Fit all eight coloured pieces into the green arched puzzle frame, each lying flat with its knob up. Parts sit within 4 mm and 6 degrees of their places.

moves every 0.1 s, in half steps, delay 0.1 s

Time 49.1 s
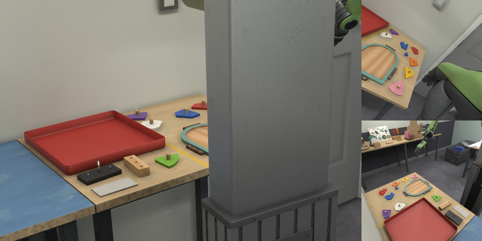C521 R591630681500600500453500588096t515488623i521606624m504606625r487607622e628525623

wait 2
Ri501500500r500489501
Ri502500500m501500500r500458494
Rm502500500r502437467
Rm502500500r503451448
Ri501500500r502480459
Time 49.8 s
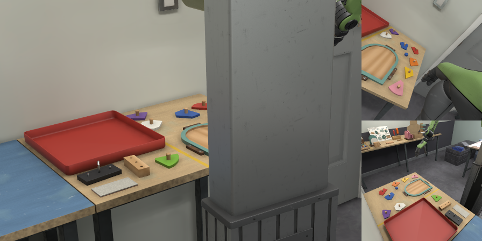C521 R591630681500600500453500588096t515488623i523605624m505606625r489549601e628525623

Rr501497481
Rr500499493
Rr500500495
Rr500501496 B500500502
B500500507
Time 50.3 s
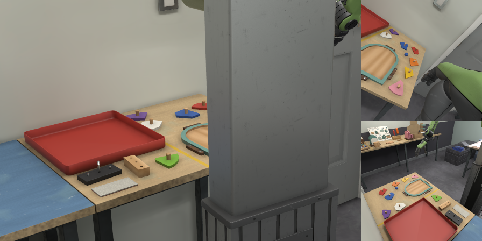C521 R591630681500600500453500588096t515488623i524605624m506606625r490540567e628525623

B500500514
B500500522
R497500501 B500500529
B500500536
B500500542
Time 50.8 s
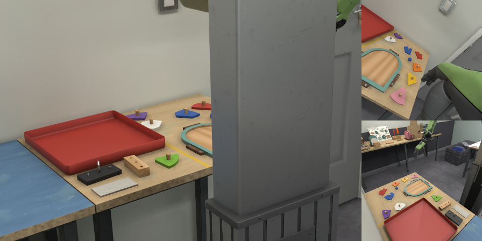C521 R581630686500600500447500585096t515488623i524605624m506606625r490540566e624525629

R498498499 B500500548
B500500554
B500500559
B500500564
R498498499 B500500568
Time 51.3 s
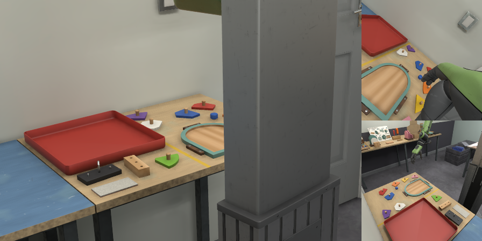C521 R553630694500600500431500573096t515488623i524605624m506606625r490540566e607525646

B500500572
R498498499 B500500576
B500500580
B500500582
B500500584
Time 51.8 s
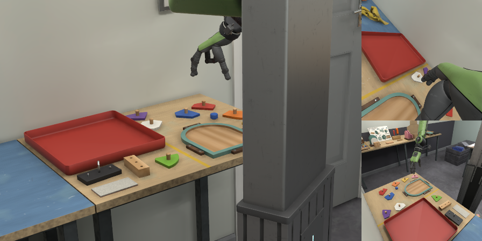C521 R511630696500600500414500551096t515488623i524605624m506606625r490540566e577525665

B500500585
B500500586
B500500586
B500500585
B500500584
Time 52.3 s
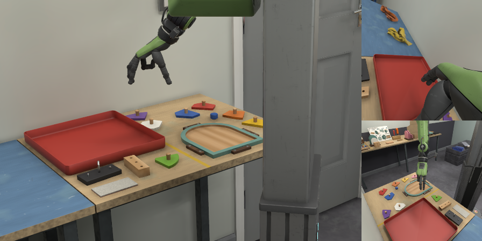C521 R465630685500600500402500521096t515488623i524605624m506606625r490540566e538525675

B500500583
B500500581
B500500578
B500500573
B500500569
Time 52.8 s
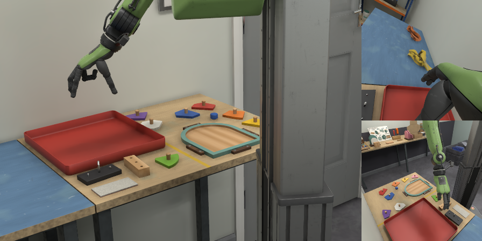C521 R427630661500600500400500491096t515488623i524605624m506606625r490540566e498525673

B500500565
B500500560
B500500555
B500500549
R502500501 B500500543
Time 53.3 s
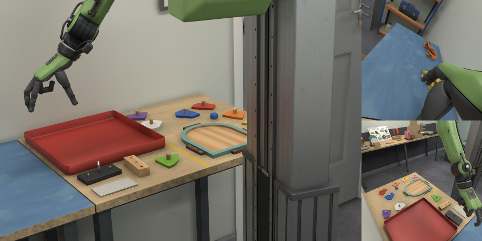C521 R404630636500600500405500469096t515488623i524605624m506606625r490540566e470525664

B500500537
B500500530
B500500523
B500500516
R501500503 B500500509
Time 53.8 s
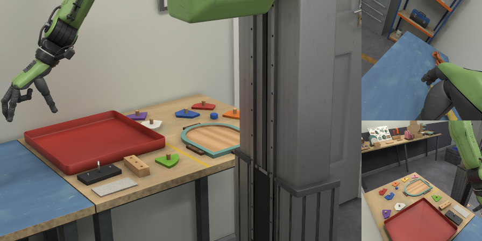C521 R394630621500600500409500458096t515488623i524605624m506606625r490540566e455525656

B499500503
R502500501 B495500502
B488500504
B480500507
B474500510
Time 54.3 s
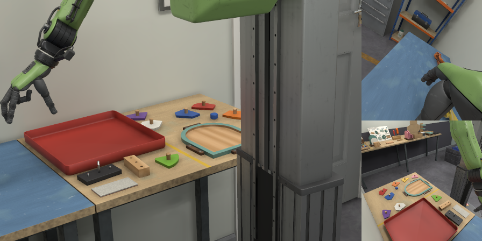C521 R395631620500600500410500456096t515488623i524605624m506606625r490540566e455525655

B468500514
B462499516
B455499519
B450499519
B446499521
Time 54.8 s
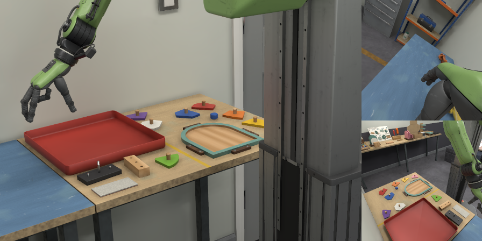C521 R409631622500600500413500451096t515488623i524605624m506606625r490540566e466525660

B441499523
B437499525
B434498527
B431498529
R501498498 B429498528
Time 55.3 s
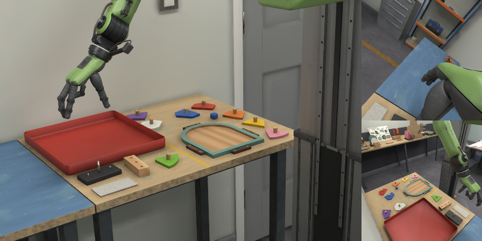C521 R433630626500600500418500443096t515488623i524605624m506606625r490540566e485525669

B427498528
B426498529
B426498529
B426498529
B428498529
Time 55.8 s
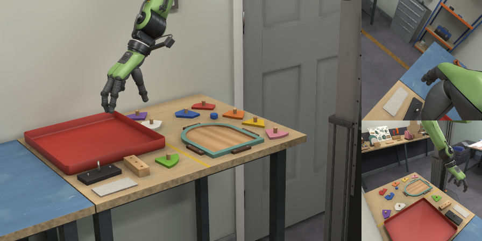C521 R459630635500600500424500435096t515488623i524605624m506606625r490540566e506525683

B429498528
B432498527
B434498526
B438498524
B442498522
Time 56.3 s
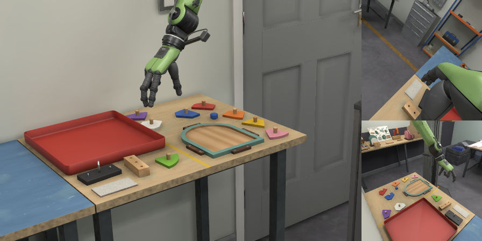C521 R483630645500600500431500427096t515488623i524605624m506606625r490540566e525525697

B447499520
R498502499 B453499518
B458499517
B463499515
B469499511
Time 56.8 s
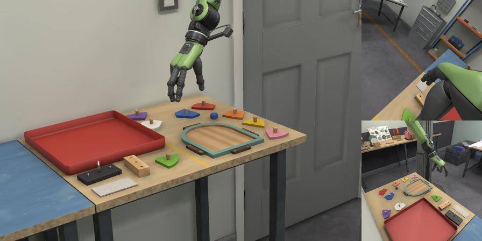C521 R499630654500600500437500422096t515488623i524605624m506606625r490540566e538525710

R498500499 B476499508
B483500506
B490500504
hold
hold
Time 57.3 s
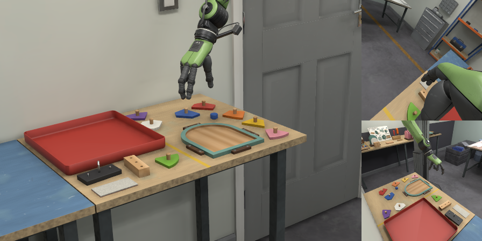C521 R505630658500600500439500421096t515488623i524605624m506606625r490540566e543525716

hold
hold
hold
hold
hold
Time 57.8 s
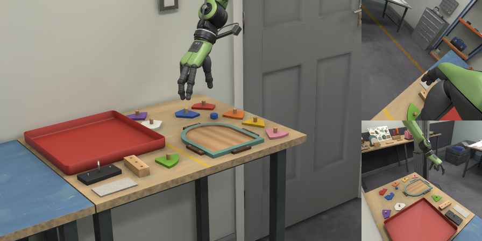C521 R505630658500600500439500421096t515488623i524605624m506606625r490540566e543525716

hold
hold
R500510500e500510500
R500526500e500528500
R500544500e503544504
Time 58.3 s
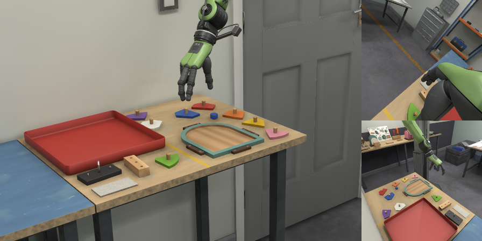C521 R505632658500600500439500421096t515488623i524605624m506606625r490540566e543526716

R499554497e506552507
R499558497e508556511
R499554497e505550504
R497548496e498542499
R498540495e492534489
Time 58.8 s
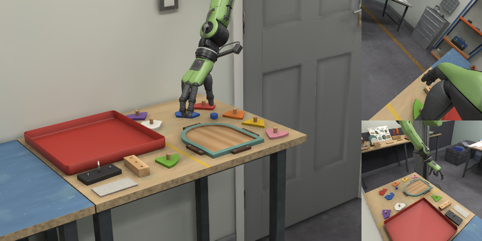C521 R505645658499600499439499421096t515488623i524605624m506606625r490540566e544539717

R498524495e493520492
hold
hold
hold
hold
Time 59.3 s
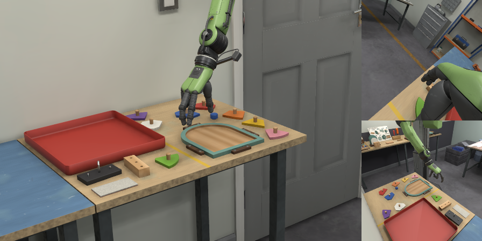C521 R505649657500600500439500421096t515488623i524605624m506606625r490540566e543544715

R498504510500506500500t500502501i500497501m500498500
R493510519501512498500t500510501i500487501m500490500
R489516532499518497500t500511501i500486501m500488500
R488520545500524496500t500513501i500489500m500488500
R485522555500530496500t500512500i500490500m500488500
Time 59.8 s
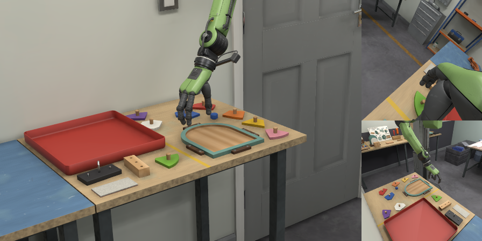C521 R503652663501600500431501427080t515498624i524592626m506596625r490540566e544545717

R484526563500536496500t500512500i500489500m500488500
R484526567499538497500t500511500i500489500m500488500
R485526570499538497500t500511500i500489500m500488500
R486524571499538497500t500510500i500488500m500488500
R488522572499538497500t500509500m500488500
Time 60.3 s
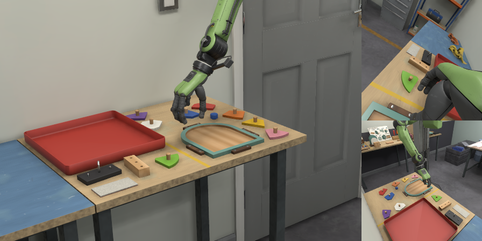C521 R499658680505600497411503454044t515516625i524575626m506576625r490540566e550550722

R490520573499536497500t500510500i500493500m500495500
R492518574499536497500t500503500m500495500
R495518573498538499500t500504500
R496516575498538499500t500504499i500497499m500497499
R497514576497538501500t501511497i499495498m500495498r500500498
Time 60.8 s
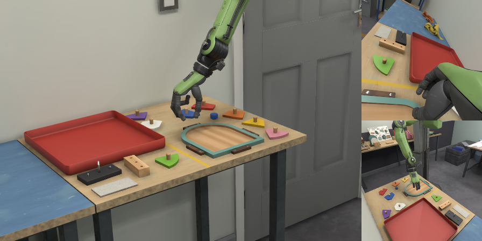C521 R497664700506600494401505487025t515526625i524566626m506566625r490540566e555554726

R499512577497538501500t500501500i500501500m501500500r500500501
R501512578497538501500m500502501r500500501
R503510579498536504500r500500501
R505508578498536504500
R507506579498538504500
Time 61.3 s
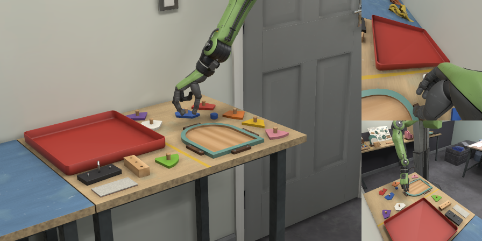C521 R498667720502599490402504521023t515528624i524566625m506566625r490540566e560557729

R510506578497538505500
R512504578497536505500
R513502579497536507500
R515502580497536507500
R518500579497536507500
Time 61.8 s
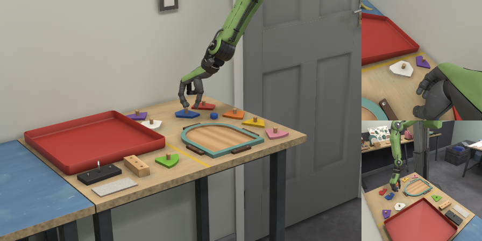C521 R500668742493599487415501553023t515528624i524566626m506566625r490540566e565560732

R522500579496536509500
R523498577496536509500
R525498578498536510500
R528496577497536512500
R529496574497536512500
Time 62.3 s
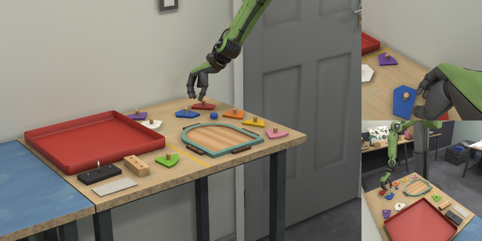C521 R506668763480597488438497578023t515528624i524566626m506566625r490540566e571563734

R527496566498530510500
R524496553498524510500
R518496537499518506500
R512496526500512504500
R507498512
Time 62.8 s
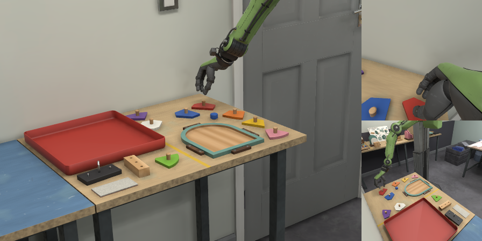C521 R512667777470595492458495591023t515528624i524566626m506566625r490540566e576566736

hold
hold
hold
R499510502499500502500
R498524504
R500538500
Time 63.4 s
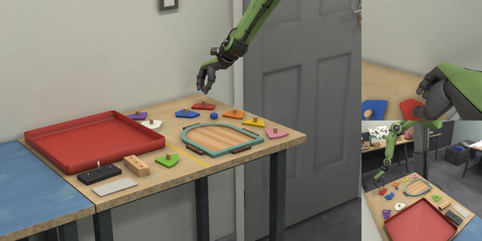C521 R512667779469595492459494591023t515528624i524566626m506566625r490540566e577568735

R501544498
R501538498
R500528500502500501500t500505500i500495500m500496500
R500518500t500506500m500495500
R501510498i500494500m500495500
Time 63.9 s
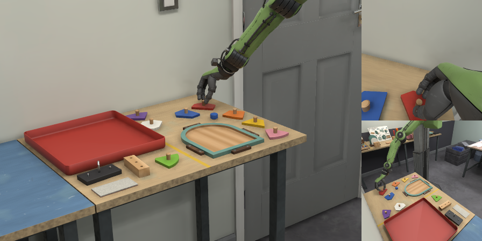C521 R512677779468594492459494591021t515529624i524565626m506565625r490540566e578583727

R500504500t500505500i500494500m500495500
R500502500t500504500i500494500m500495500
Rt500505500i500494500m500495500
Rt500501499i500498499m500499499
Rt500504498i499497498m500498498r500500498
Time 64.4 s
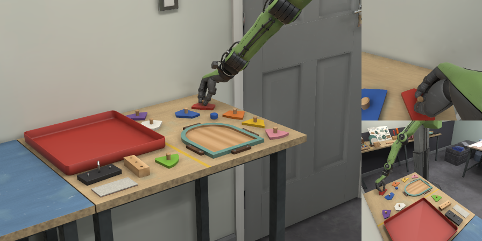C521 R512679779468594492459494591008t515535625i524557626m506558626r490540566e577585724

Rm500499499r500500497
R500498500r500500497
R500492500r500501498
R499484502
R497470501
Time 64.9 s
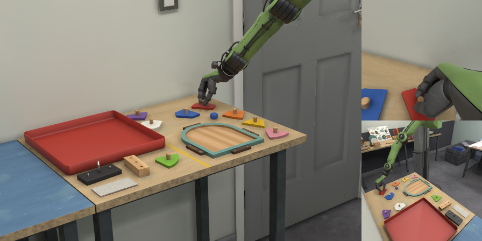C521 R512678779468594492459494591007t515535624i524557625m506558625r490541563e577584725

R494458495
R480444477504500502500
R469440452508502506500
R470460424511504510500
R478488401513506510500
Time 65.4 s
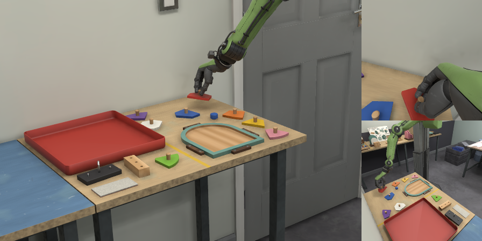C521 R508666775466594496460490591007t515535624i524557625m506558625r490541562e575567735

R487498392512508512500
R497498390509512513500
R505498392506514511500
R511498392504516511500
R513498393500518509500
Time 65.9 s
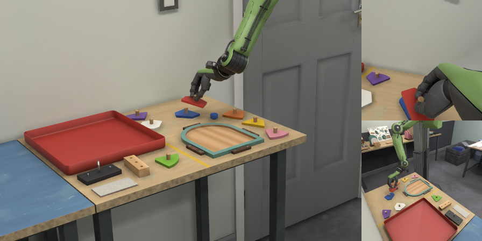C521 R505664747456590508470477593007t515535624i524557625m506558625r490541562e572567733

R515498394499520506500
R517500393496522503500
R517500393496524500500
R516500395492524498500
R516500395491524496500
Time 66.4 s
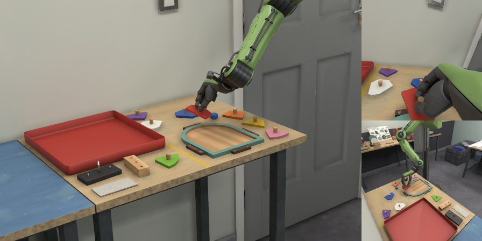C521 R508664719454588516490477597007t515535624i524557625m506558625r490541562e574582725

R518502396489526495500
R518502396488528492500
R518504396488528492500
R516510399486526491500t501504499i500499500m500497498r500500499
R515524421486522491500
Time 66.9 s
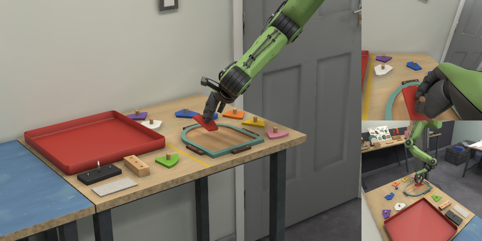C521 R513665691463591517513487598007t515535624i524556625m506559626r490541562e575600706

R512536446488516492500
R507538472491508496500
R502532492495502497500
R502518501
R502506501
